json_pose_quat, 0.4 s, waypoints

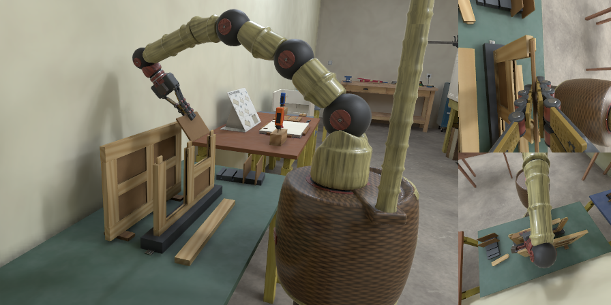R 524 -421 373, -64 -2 -77, -75 25 61, 5. Base. Camera 350 959 627, 1 -96 -28, -100 -2 4
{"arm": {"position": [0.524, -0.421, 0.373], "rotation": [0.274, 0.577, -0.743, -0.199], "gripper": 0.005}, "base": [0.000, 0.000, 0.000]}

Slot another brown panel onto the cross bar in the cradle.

{"arm": {"position": [0.521, -0.425, 0.372], "rotation": [0.275, 0.579, -0.742, -0.196], "gripper": 0.000}}
